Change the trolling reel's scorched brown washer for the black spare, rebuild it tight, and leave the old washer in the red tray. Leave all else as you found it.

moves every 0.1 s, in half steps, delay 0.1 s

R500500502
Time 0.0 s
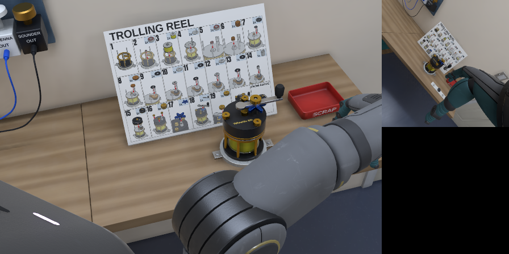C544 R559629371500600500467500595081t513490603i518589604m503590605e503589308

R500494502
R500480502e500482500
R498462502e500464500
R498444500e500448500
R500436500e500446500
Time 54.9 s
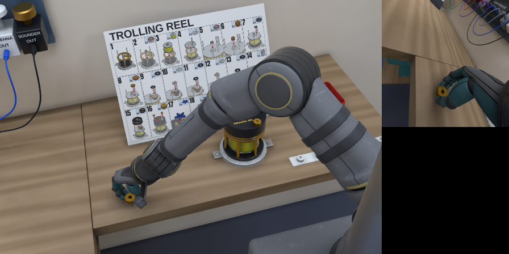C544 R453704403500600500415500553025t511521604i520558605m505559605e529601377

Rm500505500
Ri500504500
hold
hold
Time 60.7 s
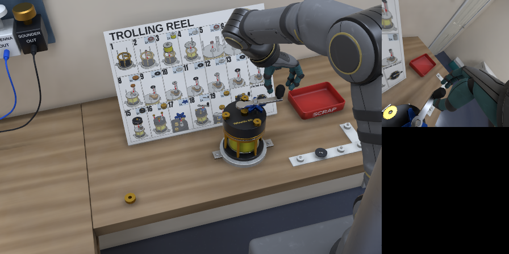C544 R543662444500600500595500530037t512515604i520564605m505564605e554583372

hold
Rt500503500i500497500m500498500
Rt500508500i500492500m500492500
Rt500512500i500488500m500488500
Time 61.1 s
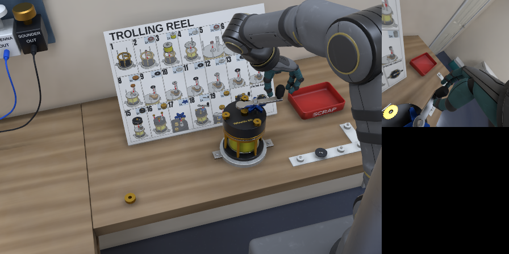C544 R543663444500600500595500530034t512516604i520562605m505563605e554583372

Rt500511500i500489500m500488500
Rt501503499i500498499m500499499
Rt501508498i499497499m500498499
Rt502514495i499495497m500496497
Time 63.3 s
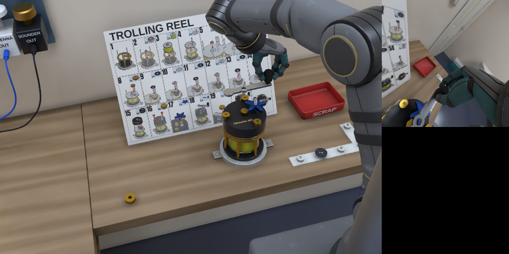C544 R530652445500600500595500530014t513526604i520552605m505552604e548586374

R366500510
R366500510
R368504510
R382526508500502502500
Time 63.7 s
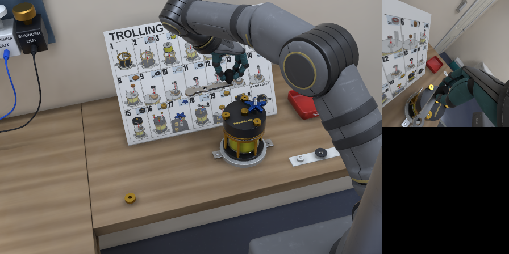C544 R511652447500600500595500530014t513526604i520552605m505552604e539595379

R402556507
R438590505
R470614502
R492626501
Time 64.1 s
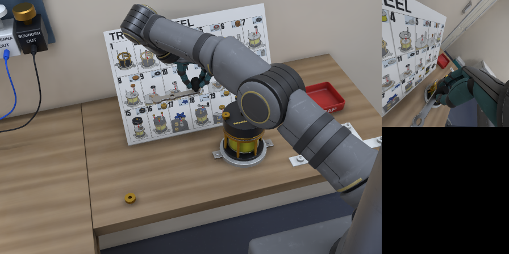C544 R492662448500600500596500529014t513526604i520552605m505552604e525618384

R500630500
R500628502
R500620502
R502604502
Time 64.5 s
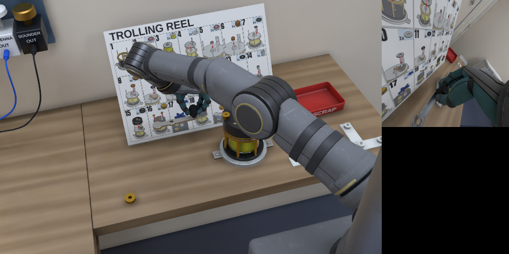C544 R491681448500600500596500529014t513526604i520552605m505552604e524622385

R502582500
R502558500
R500538500
R502520502
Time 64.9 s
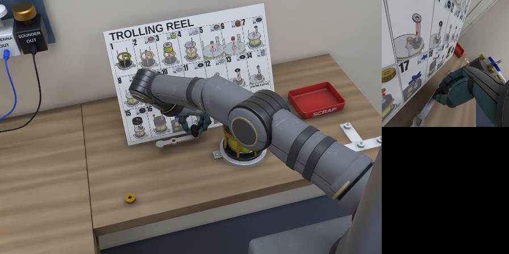C544 R491698448500600500596500529014t513526604i520552605m505552604e522631386

hold
hold
hold
hold
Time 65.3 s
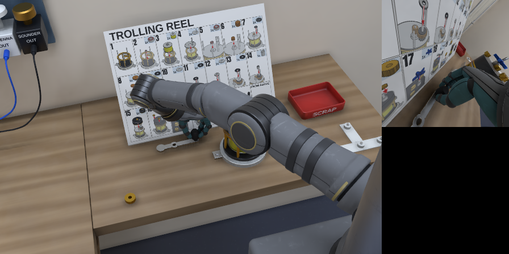C544 R492700448500600500596500529014t513526604i520552605m505552604e522632386

Rt501515495i499495499
hold
R502496500
hold
hold
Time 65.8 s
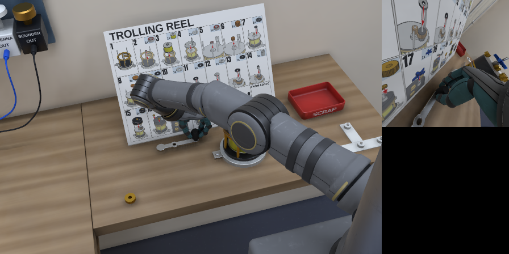C544 R492700448500600500596500529014t513526604i520553605m505553604e522632386

hold
Rt501510497i499495499m500495498
Rt500504499i500498499m500498499
Rt500499500i500501500m500501500
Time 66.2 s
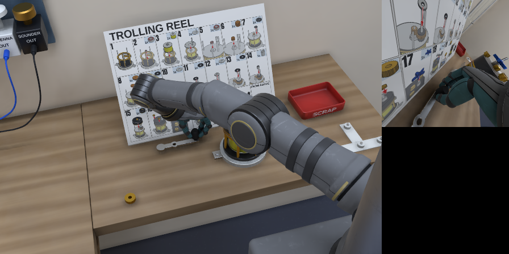C544 R492700448500600500596500529015t513526604i520553605m505553604e523632386

Rt500499500i500502500
Rt500499500i500502500m500502500
Rt500498500i500503500m500503500
Rt500494500i500506500m500506500
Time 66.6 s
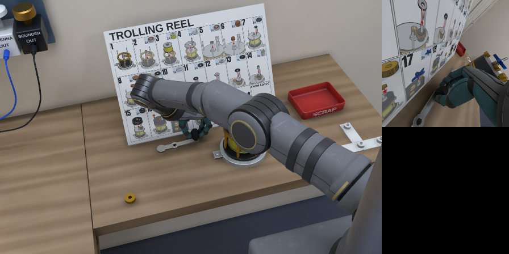C544 R492700448500600500596500529019t512524604i520555605m505555605e523632386

Rt500491500i500508500m500509500
Ri500507500
hold
Rm500502501
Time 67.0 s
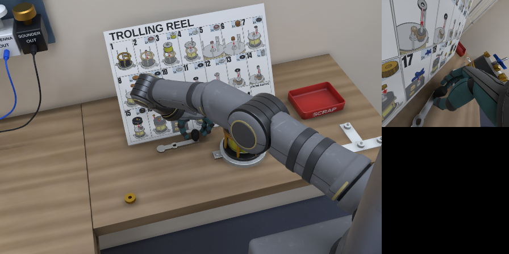C544 R492700448500600500596500529035t512516604i520563605m505563605e523631386

hold
Re507500505
R502488500
R502476500
R502458502
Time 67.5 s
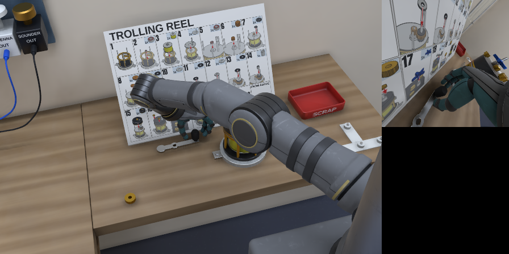C544 R491699448500600500596500529037t512515604i520564605m505565606e523630387

R502446500
R502446502
R502456500
R504474499
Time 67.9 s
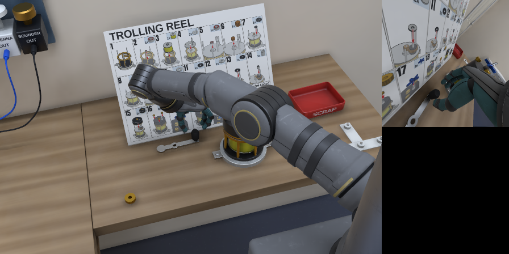C544 R491691448500600500596500529037t512515604i520564605m505565606e524626386

hold
hold
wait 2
Rt500497501i499504501m500496498
Rt500490501i497512501m499483489
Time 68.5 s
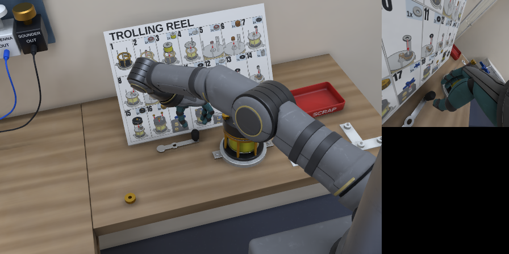C544 R492689448500600500596500529037t512515604i520564605m505565606e524624386

Rt500481500i495520500m499476475
Rt501479499i495520498m500477464
Rt501483498i495514497m501488469
Ri497506498m501496484
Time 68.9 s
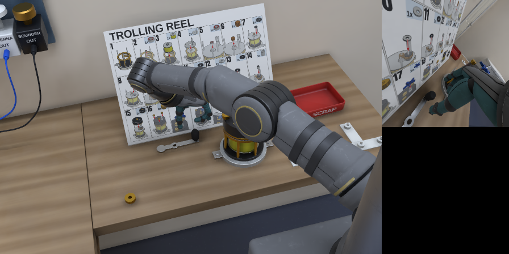C544 R492689448500600500596500529054t512495605i515585605m505538575e524624386

Rm500498494
Rm500500497
R502496502500498500500t500502501i500498501m500500497
R502488502500492500500t500504501i500496501
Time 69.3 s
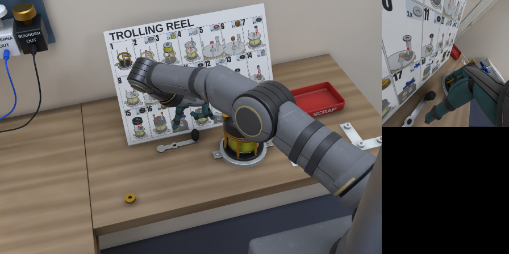C544 R492689448500600500596500529061t513490603i513589604m505536564e524624386

R504474501500482500500i500496501
R506454499500466500500t500505501i500495501
R508436499500452500500i500496500
R510422499500440500500t500503500
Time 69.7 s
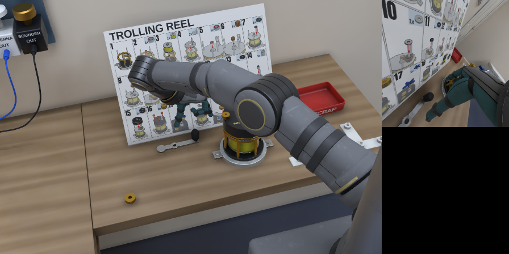C544 R492684448500600500591500541054t513494604i513583605m505536563e527614384

R512418498500436500500t500503500
R514416498500434500500t500503501i500495501m500500499
R514420498500434500500t500499499i499500500m500500499
R519428495500434500500t500498500i500498501
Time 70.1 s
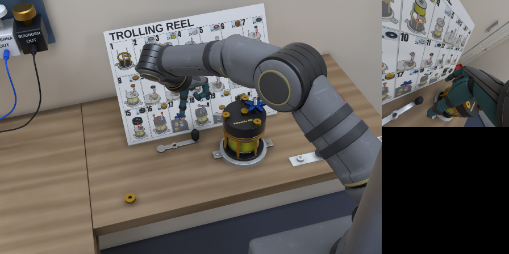C544 R494670448500600500570500571047t513498606i513579606m505537562e536597379

R530438496500436500500t500505501i500493501m500500499
R545454493500436500500t499500500i501500500m500500501
R558468493500436500500t500506500i500495500m500500499
R570482492500434500500t500511500i500491500m500500497
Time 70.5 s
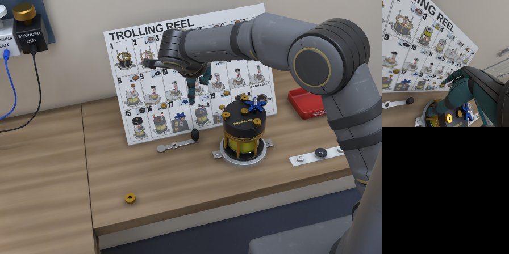C544 R497661447500600500543500590044t513499606i513575606m505537562e544587373

R577490490500434500500t500515500i500486500m500500497
R583496487498434500500t500495499i500508499m500500502
R583498487498436500500m500500503
R583500487498436500500
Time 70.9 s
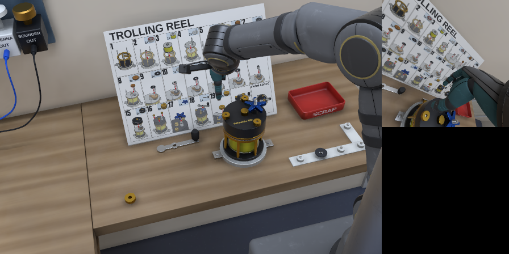C544 R511659445500600500500500600035t513506606i513572606m505536561e559577362

R579500490500438500500
R566498494502448500500
R548498497502462500500
R526498500502478500500
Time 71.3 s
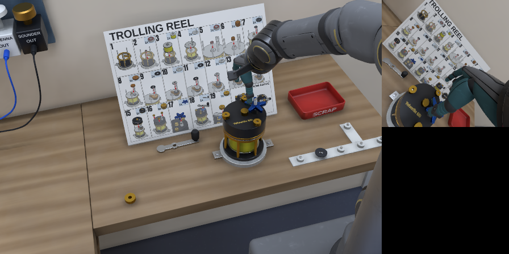C544 R523659443500600500470500595048t513498605i513581605m505537562e565575358

hold
hold
hold
hold
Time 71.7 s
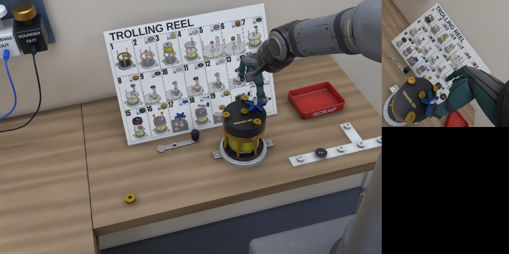C544 R526659443500600501461499592049t513498605i513581605m505537562e567575357

hold
hold
R502500500
R502502500
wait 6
R496502515
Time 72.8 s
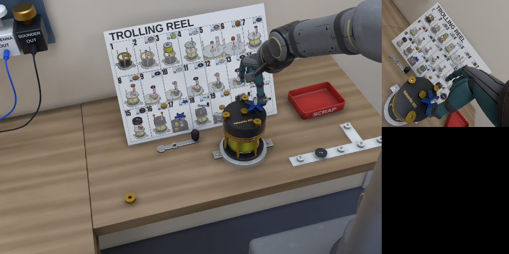C544 R526659443500600501461499592049t513498605i513581605m505537562e567575357

R490506530
R482512555
R476520570
R479530562
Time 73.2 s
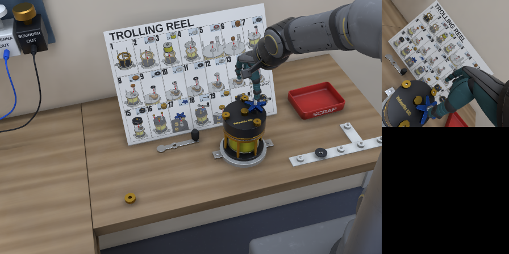C544 R523661450500600500461500592049t513498605i513581605m505537562e567577365

R486538543500500500500
R495540519
R499536506
R500524502
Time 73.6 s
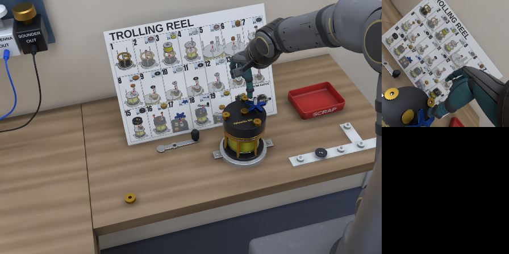C544 R522667455500600500461500592049t513498605i513581605m505537562e565581372

R502514500
R502504500
hold
hold
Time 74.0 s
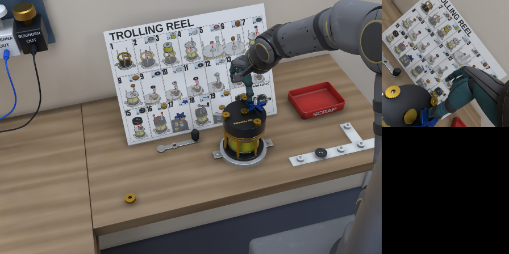C544 R522669455500600500461500592049t513498605i513581605m505537562e565581373

hold
hold
R500498502
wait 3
R498500498
R493500495
R490500489
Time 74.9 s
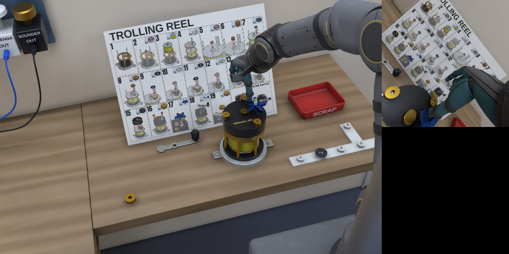C544 R521669455500600500461500592049t513498605i513581605m505537562e565581372

R490498487
R492498485
R492500485
R493500483t506496500
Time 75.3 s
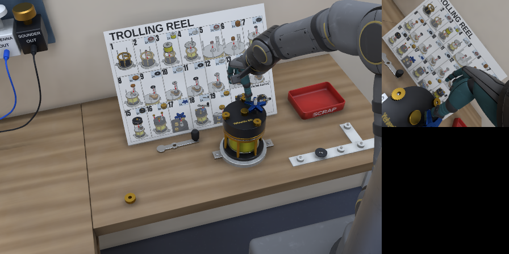C544 R520669454500600500461500592045t507502605i513581605m505537562e564581371

R495500479t507494500
R498500470t508492499
R503502463t510489499
R514502459t512485499
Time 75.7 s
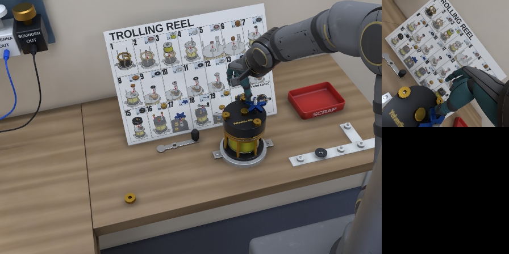C544 R520669451500600501460499592035t503512604i513581605m505537562e564579369

R526502460t514479499
R540502470t515473498
R551500488t511476495
R548498513t505486496
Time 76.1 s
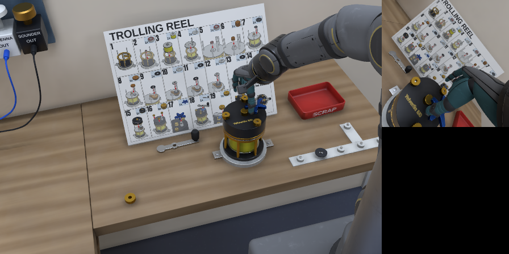C544 R524669445500600500461499592052t519494604i513581605m505537562e565578365

R539500529t504493497
R522500539t499497499
R507500545t493509503e514516536
R490500544t492512504
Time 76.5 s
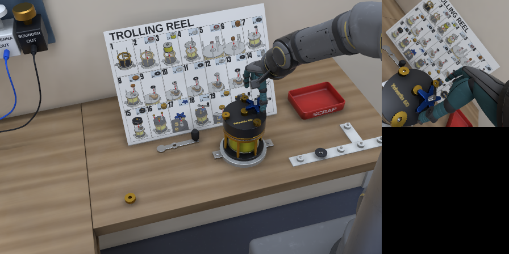C544 R530669450500600500461500592062t523484601i513581605m505537562e569578366

R475498538t493512503
R463498526t496512503
R453498511t500512502
R454500491t501510501
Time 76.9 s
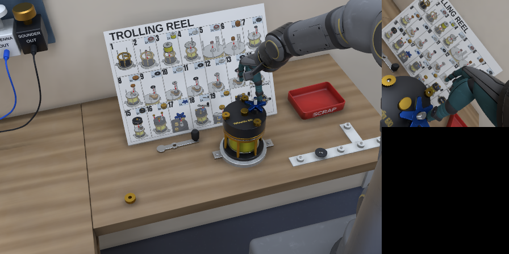C544 R526669456500600500461500592052t512494604i513581605m505537562e568581372

R460498476t502508500
R476500461t502504500
R491498455
R510500456t502498500
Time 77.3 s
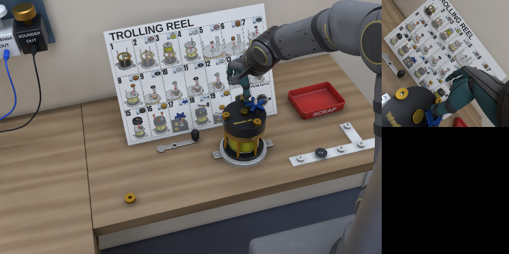C544 R519669451500600500461500592041t512505604i513581605m505537562e564580369

R525498462t502495500
R539500474t501493500
R545500487t500492500
R548500507t499492500
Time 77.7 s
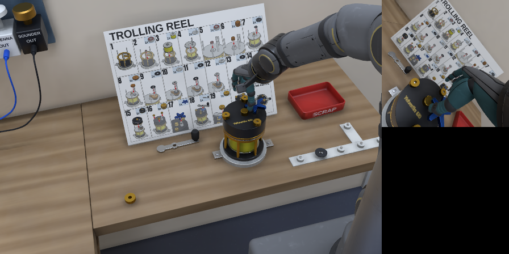C544 R524668445500600501461499592045t516501605i513581605m505537562e566577365

R542500524t497494499
R530500538t496496499
R515500544t495499499
R497498545
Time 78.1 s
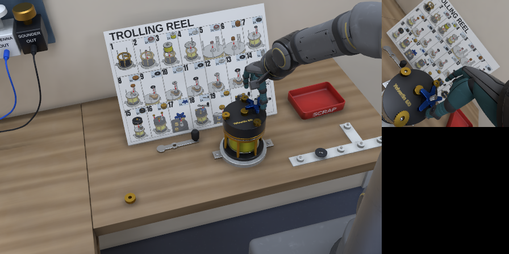C544 R529669449500600500461500592053t515494604i513581605m505537562e569578366

R480498541t496503500
R466498531t497504501
R456498517t499505501
R455498499
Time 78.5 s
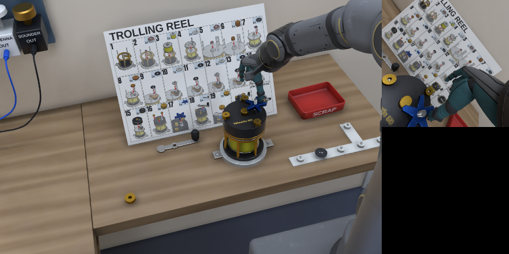C544 R525668456500600500461500592052t509494604i513581605m505537562e567581372

R459498480t503505501
R471500466t504504501
R483500456t505503501
R501500455t505500500
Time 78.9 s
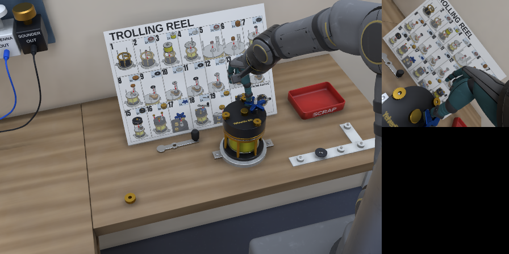C544 R519668451500600500461500592045t510502605i513581605m505537562e564580370

R520498459t504498500
R536498468t503496500
R544498481t502494499
R547500501t500494499
